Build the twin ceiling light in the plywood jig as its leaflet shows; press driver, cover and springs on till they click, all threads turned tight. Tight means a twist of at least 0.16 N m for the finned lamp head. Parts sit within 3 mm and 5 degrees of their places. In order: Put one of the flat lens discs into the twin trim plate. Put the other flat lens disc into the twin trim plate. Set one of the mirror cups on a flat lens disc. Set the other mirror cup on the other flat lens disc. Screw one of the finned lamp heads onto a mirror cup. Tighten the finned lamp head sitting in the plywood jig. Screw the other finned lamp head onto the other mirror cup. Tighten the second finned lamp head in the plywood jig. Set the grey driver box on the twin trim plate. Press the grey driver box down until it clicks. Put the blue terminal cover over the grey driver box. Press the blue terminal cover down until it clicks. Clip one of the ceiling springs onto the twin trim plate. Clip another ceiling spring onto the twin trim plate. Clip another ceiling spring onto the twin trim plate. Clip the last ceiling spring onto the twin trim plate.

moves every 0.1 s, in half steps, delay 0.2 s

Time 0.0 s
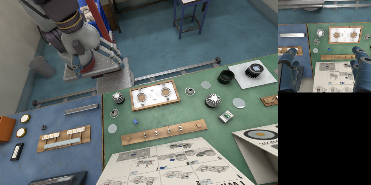C560 R454578322501600500599500514126t518426647i518574647m482574647r482426647e393484386

hold
B500501499
B500505497
B500510493
B500516490
B500521487
B500526484
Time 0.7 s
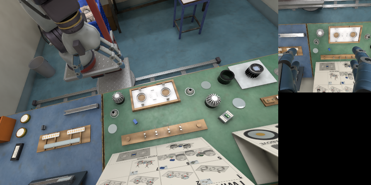C560 R455578321501600500599499513126t518426647i518574647m482574647r482426647e395484386

B499530480
B498535477
B498540474
B497545471
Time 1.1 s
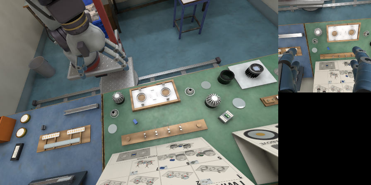C560 R459578320501600500600499508126t518426647i518574647m482574647r482426647e404484388

B495549469
B494553467
B493556465
B490560462
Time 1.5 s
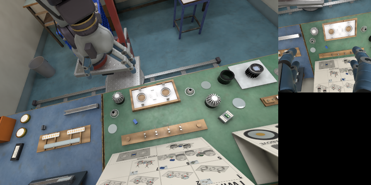C560 R466578317501600500600499499126t518426647i518574647m482574647r482426647e418484390

B487563460
B485565459
B483567458
B481569457
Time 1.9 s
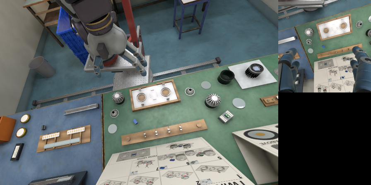C560 R476578316501600500599499488126t518426647i518574647m482574647r482426647e436484395

B478570456
B474570455
B472569455
B470569455
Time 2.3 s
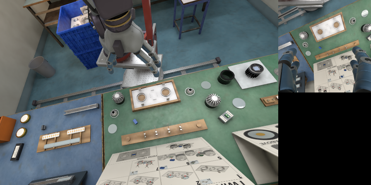C560 R486578317501600500597499475126t518426647i518574647m482574647r482426647e457484401

B468567455
B466565455
B464563456
B463560457
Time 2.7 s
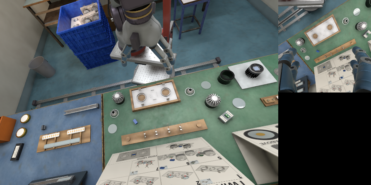C560 R497578321501600500592499462126t518426647i518574647m482574647r482426647e480484408

B463557459
B463554460
B462550462
B463546463
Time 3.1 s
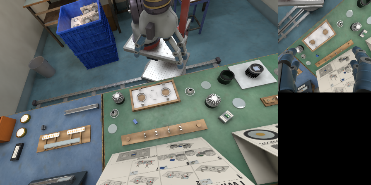C560 R507578327500600500587499450126t518426647i518574647m482574647r482426647e501484416

B465542465
B466537468
B468533470
B470530473
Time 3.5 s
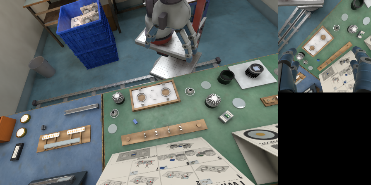C560 R515578335500600500581499441126t518426647i518574647m482574647r482426647e518484424

B473527476
B476523479
B479518481
B483515484
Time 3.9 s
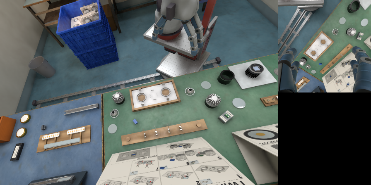C560 R521578341500600500576499435126t518426647i518574647m482574647r482426647e530484430

B487512488
B490508492
B494504495
hold
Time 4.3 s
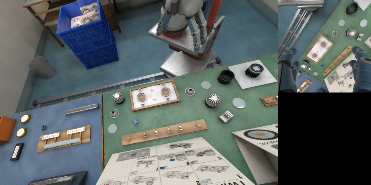C560 R524578345500600500573499432126t518426647i518574647m482574647r482426647e536484433

hold
hold
hold
hold
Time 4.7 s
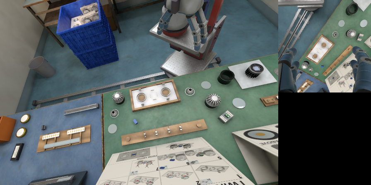C560 R524578345500600500573500432126t518426647i518574647m482574647r482426647e536484433

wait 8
R506510500t500502500i500498500m500498500r500502500
R515522499t500505500i500495500m500495500r500505500
R520532497t500509500i500492500m500492500r500508500
R525538497t500510500i500490500m500490500r500510500
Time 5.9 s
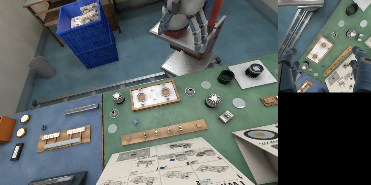C560 R526581345500600500573500431126t518428647i518571647m482571647r482429647e536484432

R530548495t500510500i500489500m500489500r500511500
R535556496t500507500i500489500m500489500r500511500
R541566496t500506500i500489500m500489500r500511500
R545570496500500500500t500505500i500489500m500489500r500511500
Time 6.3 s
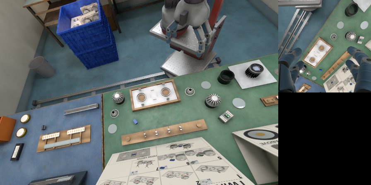C560 R532591344500600500573500432102t518441647i518558647m482558647r482442647e536485427

R547574496t500506500i500489500m500489500r500511500
R547574496t500507500i500489496m500489496r500511496
R547574494t500508500i500489491m500489491r500511491
R547574496t500508499i500489487m500489487r500511487
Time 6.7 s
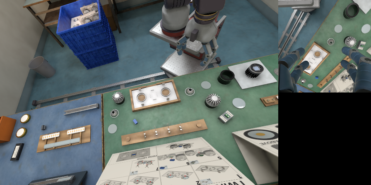C560 R542606343500600500573500431081t518448647i518545646m482545646r482455646e538486417

R545576496t500509495i500490487m500490487r500510487
R545576496t500509492i500496493m500496493r500504493
R543576495t500509489i500497496m500497496r500503496
R543576495t500509488
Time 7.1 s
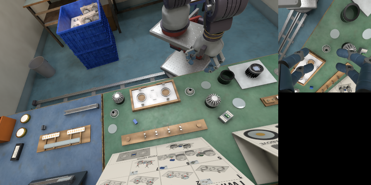C560 R552623342500600500573501431056t518459643i518532632m482532632r482468632e542490403

R539572496t500503495
R535568496t500502497
R531562497t500502498
R526556497t500503499i500497499m500497499r500503499
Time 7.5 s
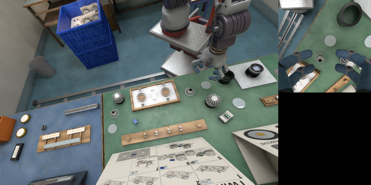C560 R560638341500600500573500431049t518466633i518531631m482531631r482469631e549496389

R521546499t500505500i500490497m500490497r500510497
R516540498t500501499i500501500m500501500r500499500
R515532499i500503501m500503501r500497501
R510526498
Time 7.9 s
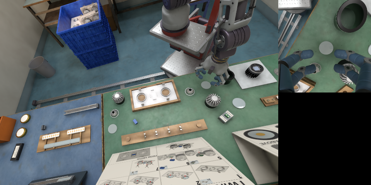C560 R565649340500600500573500431038t518471632i518525629m482525629r482475629e554502380

R506514500
hold
hold
hold
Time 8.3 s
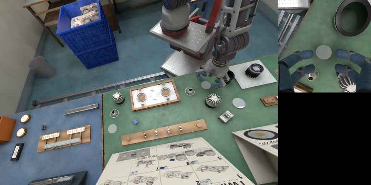C560 R567653340500600500573500431045t518470630i518530631m482530631r482470631e556505377

R497516499
R496532499
R496542501
R499540503
R498532501
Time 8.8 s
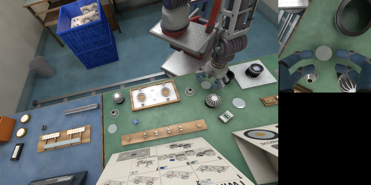C560 R566657340500600500573500431045t518470630i518531631m482531631r482470631e557508373

R500522500
hold
R500504500
hold
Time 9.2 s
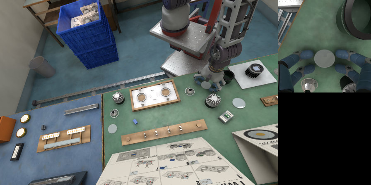C560 R566663340500600500573500431045t518470630i518530630m482530630r482469631e558512369

hold
Rt500503500i500498500m500498500r500502500
Rt500507500i500495500m500495500r500505500
Rt500506500
Ri500495500m500495500r500505500
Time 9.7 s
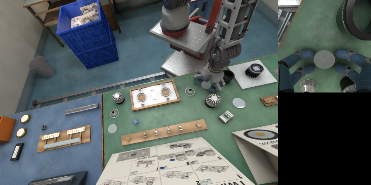C560 R566663340500600500573500431041t518472630i518529630m482529630r482471631e558512369

Rt500502500i500495500m500495500r500505500
R500500500i500495500m500495500r500505500
Rt500497500i500495500m500501500r500505500
Rt500498499i500499499m500498499r500502499
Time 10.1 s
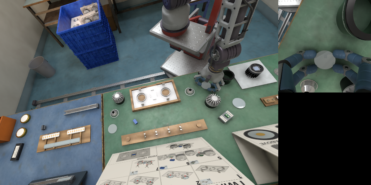C560 R566663340500600500573500431032t518476631i518524631m482525631r482476631e558512369

Rt500501499i500496498m500495498r500505498
Rt500503499m500494498
hold
hold
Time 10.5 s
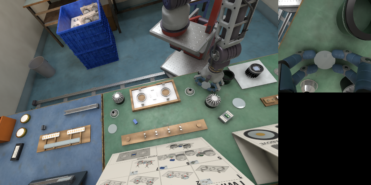C560 R566663340500600500573500431031t518476630i518522630m482524630r482476631e558512369

R500498500
R496486499
R484472497500498500500
R464460494500488500500
R444456493500474500500
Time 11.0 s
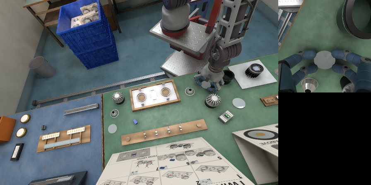C560 R565660340500600500573500432031t518476630i518522630m482524630r482476631e556509371

R419464489500460500500
R400476487500448500500
R386488486500440500500
R382496485501434502500
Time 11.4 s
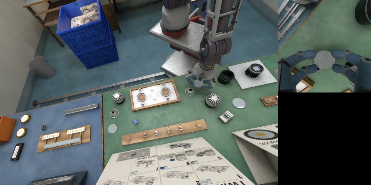C560 R548653338500600500589499454031t518476630i518522630m482524630r482476631e544504376

R386502484501438502500
R395502487501444502500
R409504488501456502500
R424510491500468500500
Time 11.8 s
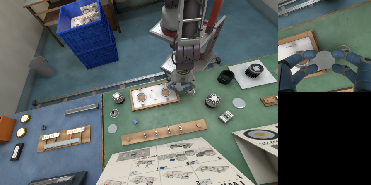C560 R524652335501600500600499498031t518476630i518522630m482524630r482476631e529505375

R446514492500482500500
R464514494501492502500
R482510498
hold
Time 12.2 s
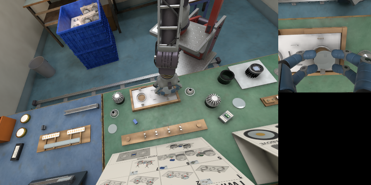C560 R511655333501600500599499514031t518476630i518522630m482524630r482476631e521507372

R500500500498500501500
hold
hold
R503504501
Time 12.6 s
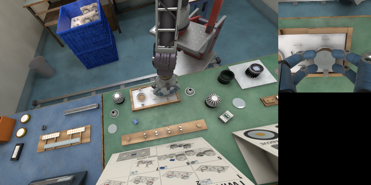C560 R511655333500600500599500514031t518476630i518522630m482524630r482476631e521508372

R503508503
R503510503
R501510502
R500510500
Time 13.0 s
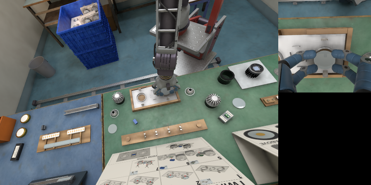C560 R511657334500600500599500514031t518476630i518522630m482524630r482476631e521508371

R500508500
hold
hold
Rt500501500i500498499m500498499r500503499
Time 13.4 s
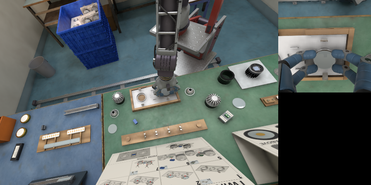C560 R511658334500600500599500514030t518476630i518522630m482524630r482476631e520509370

Rt500499500i500499500m500499500r500501500
Ri500501500m500501500r500499500
hold
Rt500498500i500502500m500502500r500498500
Ri500502500m500502500
Rt500495500i500506500m500506500r500493500
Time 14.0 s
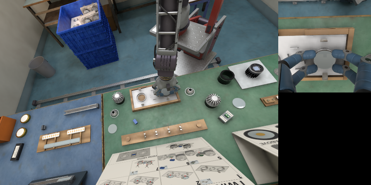C560 R511658334500600500599500514032t518475630i518523630m482525630r482476630e521509370

Ri500508500m500507500r500492500
Ri500506500m500507500r500492500
Rm500503500r500496500
Rm500500501r500500501
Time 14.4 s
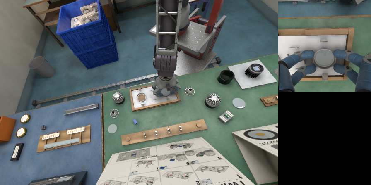C560 R511658334500600500599500514043t518470630i518529630m482530630r482470630e520509370

Rr500502500
R496492499m500499500r500502500
R490478495t500500501m500499500
R476468485
R458468473
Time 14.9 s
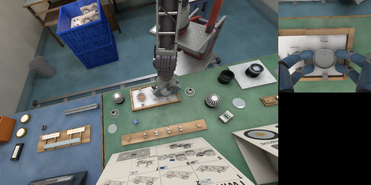C560 R511657334500600500599500514045t518469630i518531630m482531631r482469630e520508372

R437476461
R418486449
R404494441
R398498437
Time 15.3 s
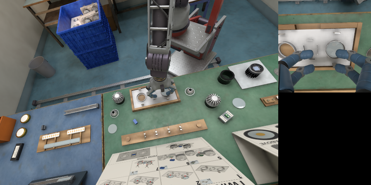C560 R500651327500600500599500514045t518469631i518531630m482531631r482469630e514509373

R396500436
R394502436
R395502438
R397502438
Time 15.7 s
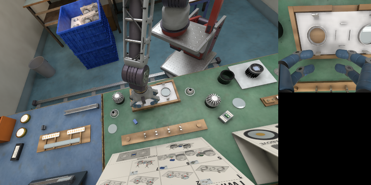C560 R478650314501600500599499514045t518469631i518531630m482531631r482469630e503518368

R398502437
R399502439
R407502444
R421506452
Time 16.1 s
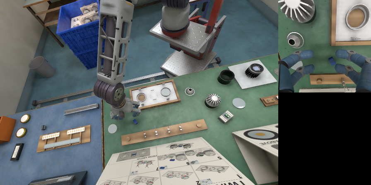C560 R455651301501600500599499514045t518469631i518531630m482531631r482469630e491530362

R437512461
R456516471
R472514482
hold
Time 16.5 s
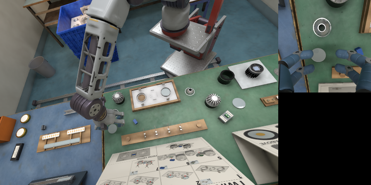C560 R440652291501600500599499514045t518469631i518531630m482531631r482469630e484543358

R497502499
R500500500
hold
R501508497
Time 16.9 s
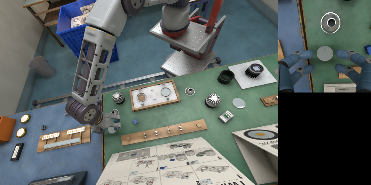C560 R437654290500600500599500514045t518469631i518531630m482531631r482469630e483545357

R501522496
R501534497
R502536499
R502532499
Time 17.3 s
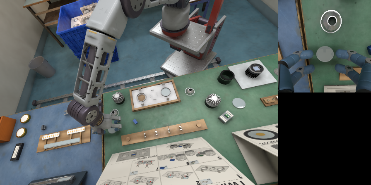C560 R437658289500600500599500514045t518469631i518531630m482531631r482469630e483547356

R499522498
R500514500
hold
R500502500
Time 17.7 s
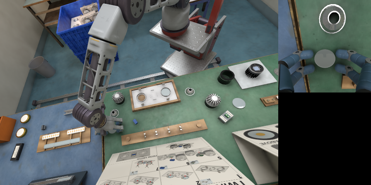C560 R437663289500600500599500514045t518469631i518531630m482531630r482469630e482551355

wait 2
Rt500505499i500497500m500497500r500503500
Rt500506499i500495500m500495500r500505500
Rt500506500
Ri500495500m500495500r500505500
Ri500495500m500495500r500505500
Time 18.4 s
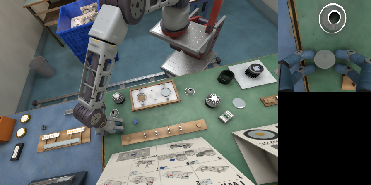C560 R437663289500600500599500514038t518474630i518528630m482528630r482472630e482551355

Rt500501500m500495500
Rt500497500i500495500m500500501r500504500
Rt500499500i500498500m500499500r500502500
Rt500501499i500496498m500495498r500505498
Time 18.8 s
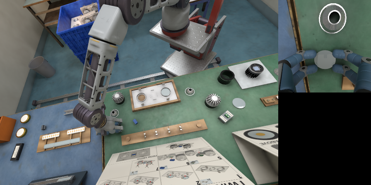C560 R437663289500600500599500514032t518476631i518524631m482524630r482476630e482551355

Rt500503499i500496498
hold
hold
R503492503
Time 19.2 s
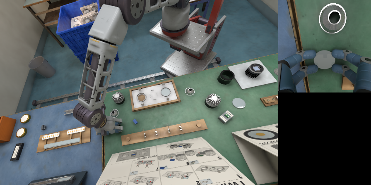C560 R437663289500600500599500514030t518476630i518522630m482523630r482476630e482551355

R506478506
R517462517
R533454533
R550452550
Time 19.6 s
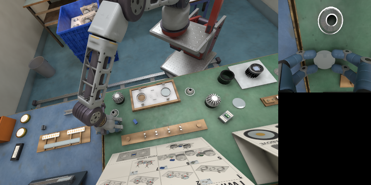C560 R439659291500600500599500514030t518476630i518522630m482523630r482477630e483546356

R564462566502500499500
R575474577
R584488585
R584496586
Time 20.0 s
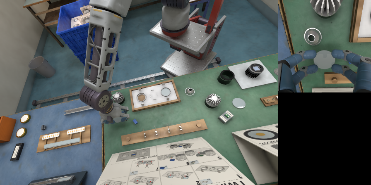C560 R452651304500600500599500514030t518476630i518522630m482523630r482477630e491528364

R581500583
R573506573
R560514561
R544520546
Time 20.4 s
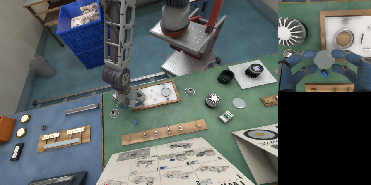C560 R470651321500600500599500514030t518476630i518522630m482523630r482477630e499515372

R533522533
R520516520
hold
hold
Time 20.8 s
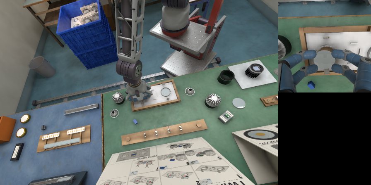C560 R477655329500600500599500514030t518476630i518522630m482523630r482477630e502513373

R499500498
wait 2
R502504499
R503508501
R503510501
